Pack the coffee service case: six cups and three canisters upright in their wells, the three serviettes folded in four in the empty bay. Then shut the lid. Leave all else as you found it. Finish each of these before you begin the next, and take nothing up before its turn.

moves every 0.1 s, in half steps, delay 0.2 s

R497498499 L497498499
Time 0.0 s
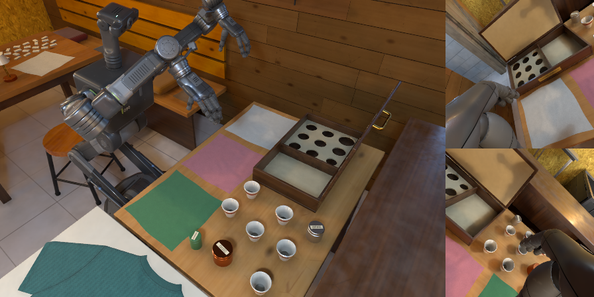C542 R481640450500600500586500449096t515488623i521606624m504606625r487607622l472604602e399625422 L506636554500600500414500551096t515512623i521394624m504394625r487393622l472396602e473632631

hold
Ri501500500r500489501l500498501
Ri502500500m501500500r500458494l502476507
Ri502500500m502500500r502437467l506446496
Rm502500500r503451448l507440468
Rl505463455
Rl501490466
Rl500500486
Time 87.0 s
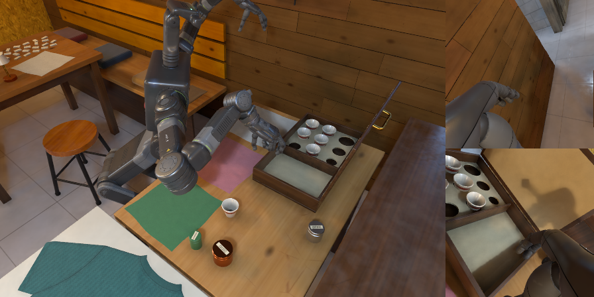C542 R530682447501600500597499475066t514506624i524588625m507587625r490540566l479539560e457657396 L531636618500600500400500494096t515512623i521394624m504394625r487393622l472396602e461632663

R430496421498514501500e395540504
R433494421498514501500e401544512
R436496424501514502500e411544519
R442500430501516502500e424540522
R449510440500512500500
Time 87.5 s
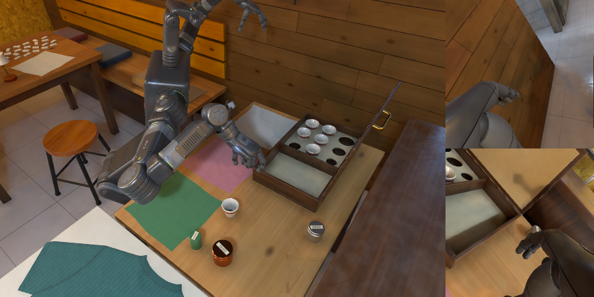C542 R514681429501600499594499465066t514506624i524588625m507587625r490540566l479539560e434665396 L531636618500600500400500494096t515512623i521394624m504394625r487393622l472396602e461632663

R457520448498508501500
R468530458
R477536467
R484536477
R489532483
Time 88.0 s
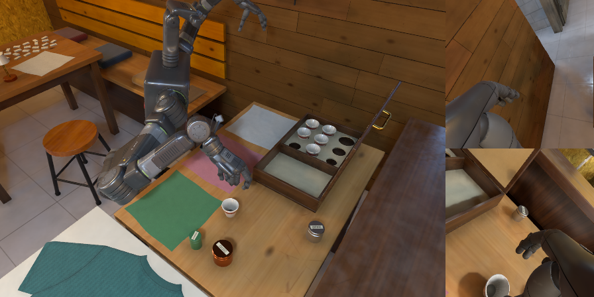C542 R503686415500600500591499458066t514506624i524588625m507587625r490540566l479539560e416674403 L530636618500600500400500494096t515512623i521394624m504394625r487393622l472396602e461632663

R494526487e478514515
R497518493e489514510
R498510496
hold
hold
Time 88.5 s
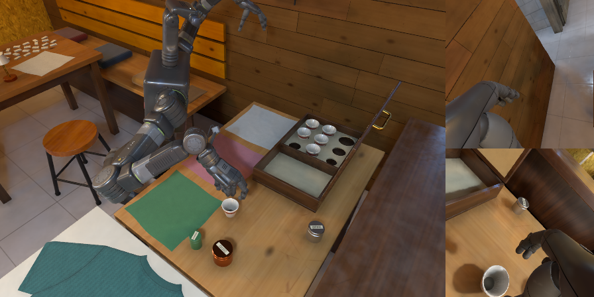C542 R500693411500600499591499458066t514506624i524588625m507587625r490540566l479539560e408678408 L530636618500600500400500494096t515512623i521394624m504394625r487393622l472396602e461632663

R503498501
hold
R503504501t501497500i500503500m500504500
R503514501
R502528504
R504542503502500499500t500499500
R504552503e485508514
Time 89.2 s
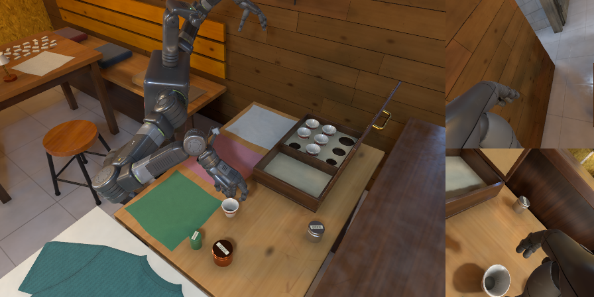C542 R501694411500600499591500458071t515504624i524590625m507590625r490540566l479539560e408678408 L530636618500600500400500494096t515512623i521394624m504394625r487393622l472396602e461632663

R503554501e483514515
R501548502500500500500e486512513
R503540501e489508510
R501534502
R500526500
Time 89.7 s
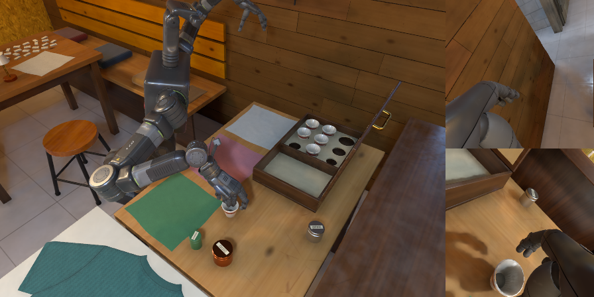C542 R501707412500600500591500458073t515503624i524590625m507591625r490540566l479539560e403680411 L530636618500600500400500494096t515512623i521394624m504394625r487393622l472396602e461632663

R500514500
R502506499
hold
hold
hold
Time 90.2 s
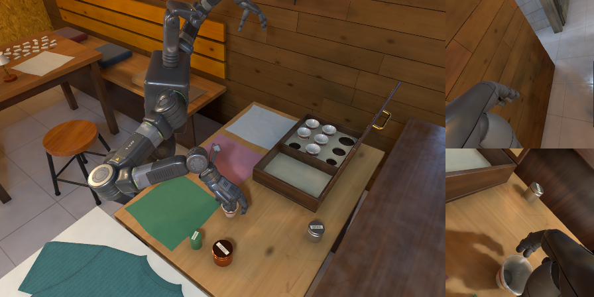C542 R501712411500600500591500458073t515503624i524591625m507591625r490540566l479539560e402681412 L530636618500600500400500494096t515512623i521394624m504394625r487393622l472396602e461632663

hold
R501500502
R504500503
R504500503
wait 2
Rt500506500i500494500m500495500
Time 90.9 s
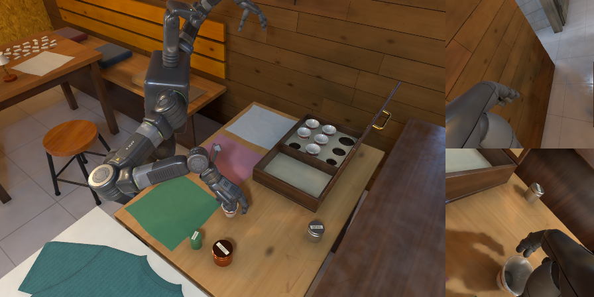C542 R501712412500600500591500458073t515503624i524591625m507591625r490540566l479539560e403680412 L530636618500600500400500494096t515512623i521394624m504394625r487393622l472396602e461632663

Rt500511500i500488500m500489500
Rt500511500m500488500
Rt500505500i499498500m500498500l500500499
Rt500499500i500499500m500499500l500500501
Rt500499500m500499500l500500501
Rt500504500i500496500m500496500r500500499l500500499
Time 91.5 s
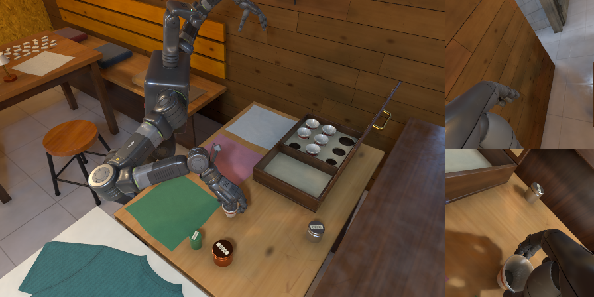C542 R501712412500600500591500458053t515513624i524581625m507582625r490540566l479539559e403680412 L530636618500600500400500494096t515512623i521394624m504394625r487393622l472396602e461632663

Rt500506500m500496500r500500497l500500497
Rt499500500i499500500m500499500r500500501l501500500
Rt500503500i500498500m500499500r500500501l501500500
Rt500505500i500497500m500498500r500501498l500501498
Rt500506499i500496500m500497499r500500497l500500497
Rt500506499m500497499r500500497
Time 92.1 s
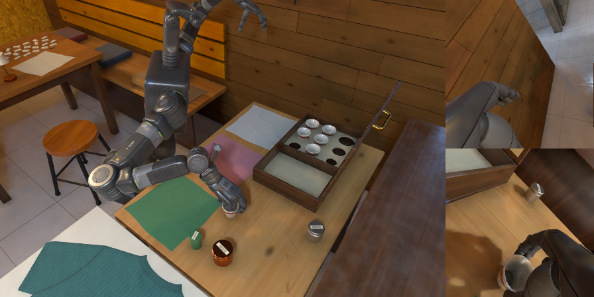C542 R501712412500600500591500458049t515514625i524578625m507578625r490540565l479539559e403680412 L530636618500600500400500494096t515512623i521394624m504394625r487393622l472396602e461632663

Rt500505500r499500497l500500498
Rt500504500i500498500m500498500
Rt501503500m500499500r500501500l500501500
R501488502t501502500l500500501
R501476502i500499500r500500502l500500502
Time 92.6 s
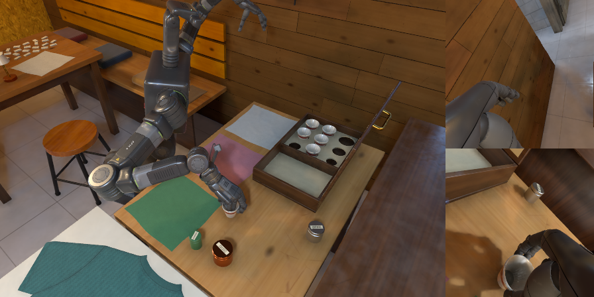C542 R501712412500600500591500458048t515515625i524578626m507578625r490540561l479540555e403680412 L530636618500600500400500494096t515512623i521394624m504394625r487393622l472396602e461632663

R503460501t500502500r500500502e514498491
R502446499m500499500e521496488
R502428499r500500501l501500501e527490482
R504420503r500500501e531482476
R515412517e550476465
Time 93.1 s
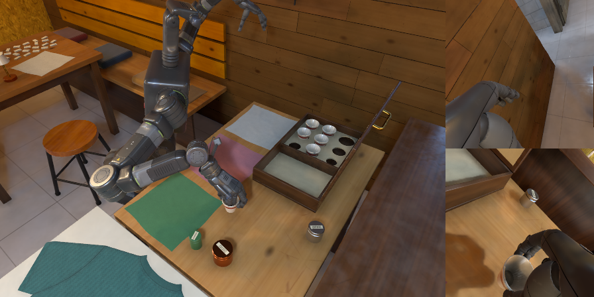C542 R501704412500600500591500458049t516514625i524578626m507578625r490541563l478540557e405680410 L530636618500600500400500494096t515512623i521394624m504394625r487393622l472396602e461632663

R530416534501498502500e574468455
R549438554501490502500e589462454
R563466570500484500500e594458461
R571488581500482500500
R572496583500482500500
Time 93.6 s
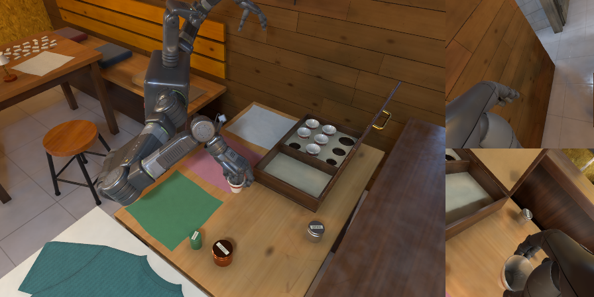C542 R508685420500600500592500462049t515514625i524578626m507578626r490541564l479540558e419673402 L530636618500600500400500494096t515512623i521394624m504394625r487393622l472396602e461632663

R572498585500482500500
R572498583500484500500
R572496583500484500500
R572496583500484500500
R569498582500484500500
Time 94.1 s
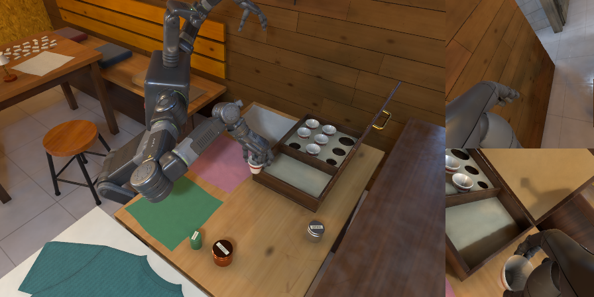C542 R526684441499600500597501476049t515514625i524578626m507578626r490541564l479540558e444662395 L531636618500600500400500494096t515512623i521394624m504394625r487393622l472396602e461632663

R568498580501484497500e605466520
R569498582501484497500e601464529
R568496580501484497500
R569496582500484500500
R569496582500484500500
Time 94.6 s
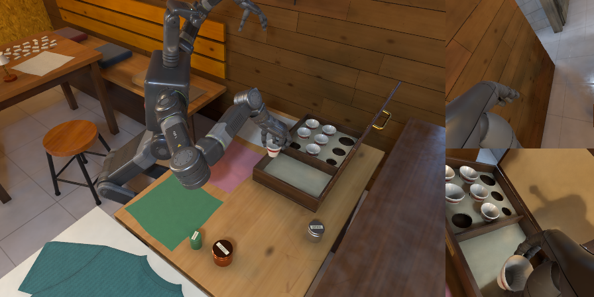C542 R544684461500600500599500490049t515514625i524578626m507578626r490541564l479540558e472652399 L531636618500600500400500494096t515512623i521394624m504394625r487393622l472396602e461632663

R569496582500484500500
R564498578501486497500
R562500572501484497500e568488554
R554504565501482497500e554488547
R544518554502486499500
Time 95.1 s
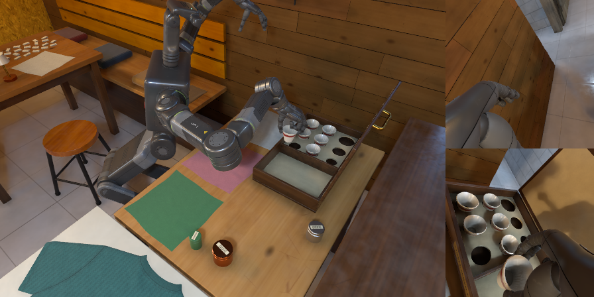C542 R563684484499600500600501505049t515514625i524578626m507578626r490541564l479540558e499647414 L531637618500600500400500494096t515512623i521394624m504394625r487393622l472396602e461632663

R534534542
R524546526
R511548514499500498500
R504544505
R498538501
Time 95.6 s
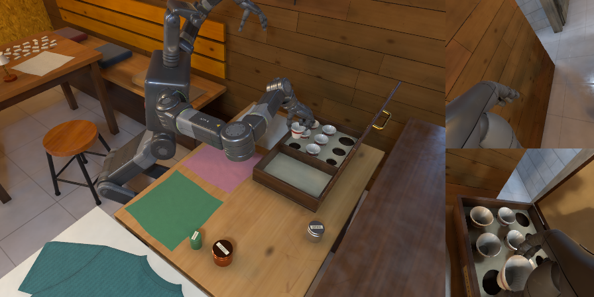C542 R572693494499600500599501511049t515514625i524578626m507578626r490541564l479540558e507649422 L531637618500600500400500494096t515512623i521394624m504394625r487393622l472396602e461632663

R497528499
R496522497
hold
R499502498
hold
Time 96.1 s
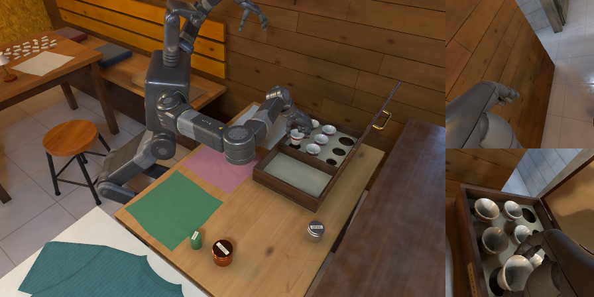C542 R572700494500600500599500511049t515514625i524578626m507578626r490541564l479540558e508652422 L531636618500600500400500494096t515512623i521394624m504394625r487393622l472396602e461632663

hold
hold
hold
R497498499
R495496498
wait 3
R499508498
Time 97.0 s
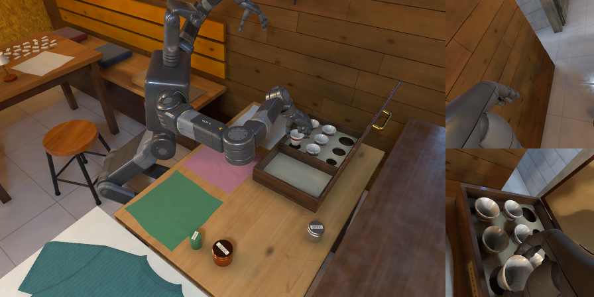C542 R571700494500600500599500511049t515514625i524578626m507578626r490541564l479540558e508652422 L531636618500600500400500494096t515512623i521394624m504394625r487393622l472396602e461632663

R499518498
R499526498
R499526498502500499500
R497526499
R497524499
R498520501
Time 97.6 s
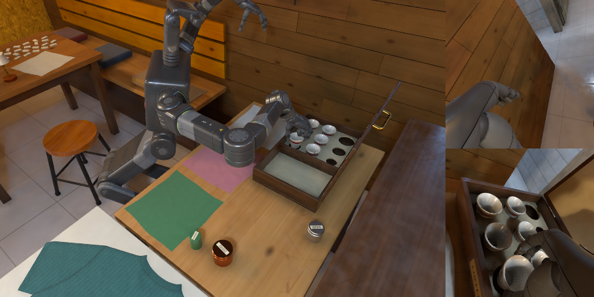C542 R572705494500600500599500511049t515514625i524578626m507578626r490541564l479540558e508654421 L531637618500600500400500494096t515512623i521394624m504394625r487393622l472396602e461632663

R498514501
R499508498
hold
hold
R497498499
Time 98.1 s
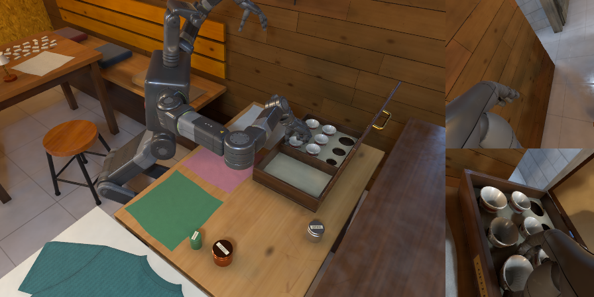C542 R572710494500600500599500511048t515514625i524578626m507578626r490541564l479540558e508656421 L531636618500600500400500494096t515512623i521394624m504394625r487393622l472396602e461632663

hold
Rt500501500m500499500
Rt500499500i500499500m500499500
Ri500501500m500501500
Rt500498500i500502500m500502500
Rt500498500i500503500m500503500
Rt500496500i500505500m500505500
Rt500493500i500508500m500508500r500500501l500500501
Rr500500502
Rt500497500
Rl500499501
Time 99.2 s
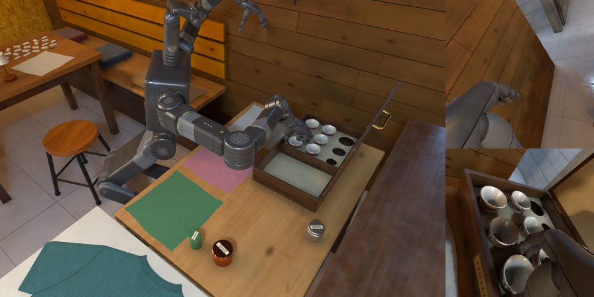C542 R571710494500600500599500511065t515507625i524587626m507586626r490541565l479540558e508656421 L531636618500600500400500494096t515512623i521394624m504394625r487393622l472396602e461632663

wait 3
R496498497
R496498495
R495498494
R496492495
R496482497
R499466498
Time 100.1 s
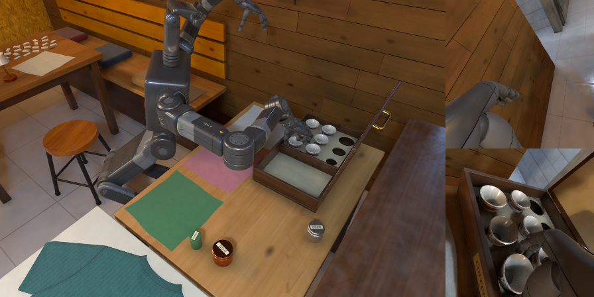C542 R571710493500600500599500511066t515506625i524588626m507587626r490541566l479539559e507656421 L531636618500600500400500494096t515512623i521394624m504394625r487393622l472396602e461632663

R500452500
R499434498
R496420497
R489416486e488462495
R478420464498502501500e472462478
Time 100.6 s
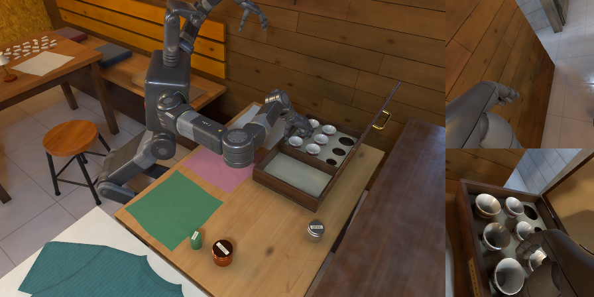C542 R571699493500600500599500511066t515506625i524588626m507587626r490541566l479539559e506651420 L531637618500600500400500494096t515512623i521394624m504394625r487393622l472396602e461632663

R465436441498510501500
R454462424496518502500
R447484414496522502500
R446492408496522502500
R446492408496522502500
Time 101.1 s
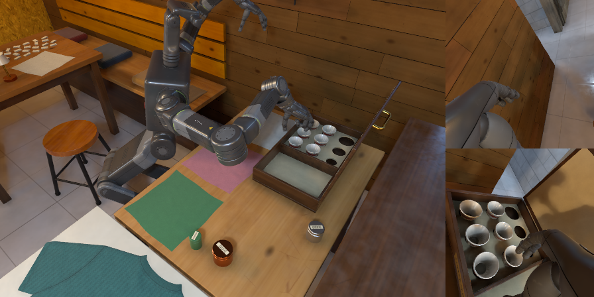C542 R563684481499600499600501503066t515506625i524588626m507587626r490541566l479539559e496646412 L531636618500600500400500494096t515512623i521394624m504394625r487393622l472396602e461632663

R446494406496520502500
R445494409496520502500
R444494407496520502500
R445494409496520502500
R446496408496520502500
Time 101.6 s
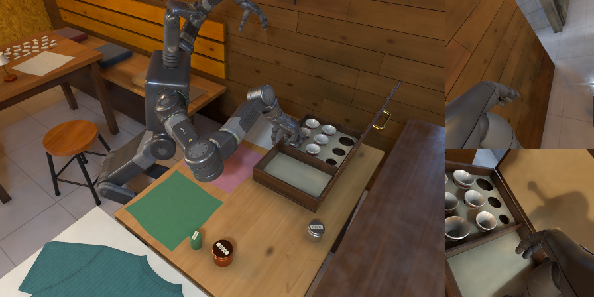C542 R550683457498600496599501484066t515506625i524588626m507587626r490541566l479539559e476651401 L531636618500600500400500494096t515512623i521394624m504394625r487393622l472396602e461632663

R446496408495520503500
R446494408495520503500
R444494407496520502500
R445494409496518502500
R445494409496520502500
